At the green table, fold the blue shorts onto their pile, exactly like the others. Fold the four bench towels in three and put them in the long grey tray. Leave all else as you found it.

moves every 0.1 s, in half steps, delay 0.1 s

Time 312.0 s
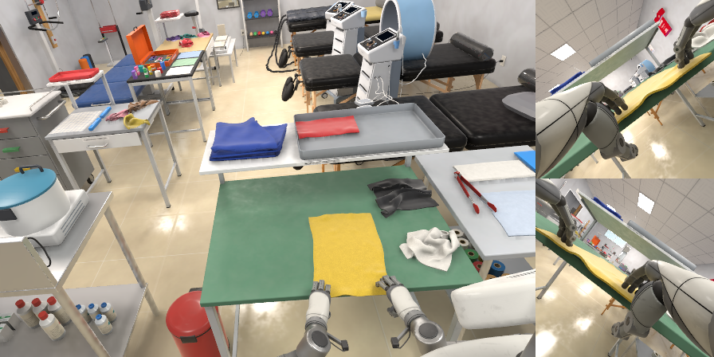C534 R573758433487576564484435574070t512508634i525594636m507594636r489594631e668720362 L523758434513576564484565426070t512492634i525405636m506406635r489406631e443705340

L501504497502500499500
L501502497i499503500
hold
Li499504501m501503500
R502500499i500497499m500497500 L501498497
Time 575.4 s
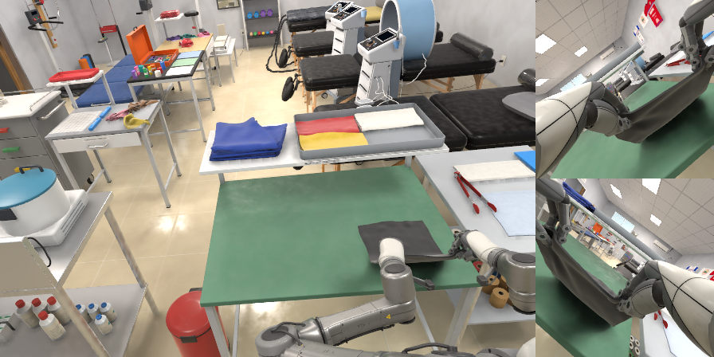C534 R627711439491589544483455587000t518545635i527556636m506560632r489550629e723691395 L576711438509589545483545413000t519447633i525435636m506436634r489445630e486692362

R501424488479502496500t505537480 L501424488478496505500t504469482
R501426488480502496500t505537480e481440537 L501426488480498504500t504469482
R501426488482502495500t505537480 L501424488482498504500t504469482
R501420487485500496500t505537480 L501420487485498505500t504469482e503418540
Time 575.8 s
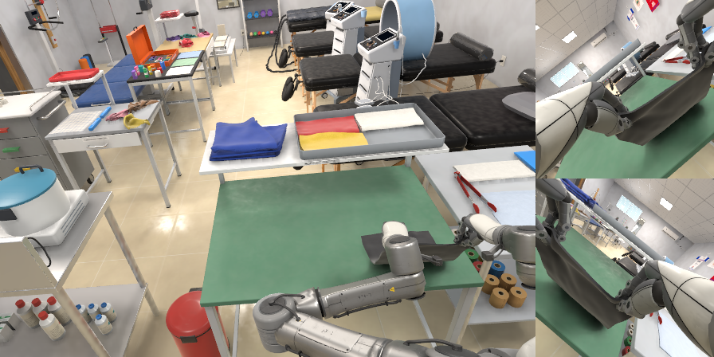C534 R627696436494595531483469593000t518545635i527556636m506559632r489550629e719680403 L576696436506595531483532407000t519447633i524435636m506436634r489445630e487678372

R502414484488500497500t505537480 L502414486486500504500t504469482e513438538
R503410483488500497500t505537480e490412526 L502410484488500503500t504469482e533492540
R501412482488500497500t505537480e503376523 L501410482487500501500t504469482e538496540
R501412482488500497500t505537480e514358511 L501414482487500501500t504469482
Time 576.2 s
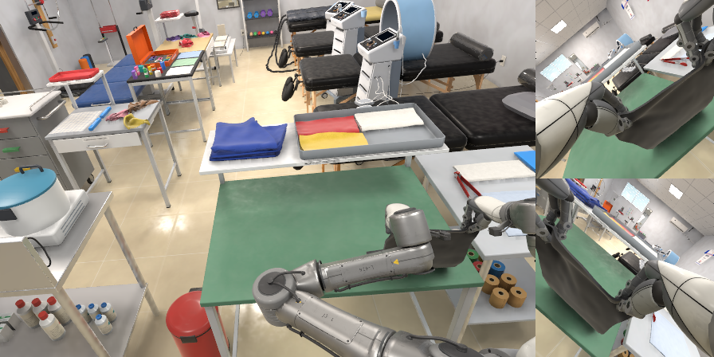C534 R627679433496598521483478596000t518545635i527556636m506559632r489550629e717661408 L577679432504598522483522404000t519447633i524435636m506436634r489445630e491671380

R503418481488500497500t505537480 L503418481488500503500t504469482
R503428483488500499500t505537480e512388492 L503428483488500503500t504469482e503418521
R503444488488500499500t505537480e513398485 L501444488488498503500t504469482e497416508
R503462492490500498500t505537480e509436490 L499464494490498502500t504469482e493436503
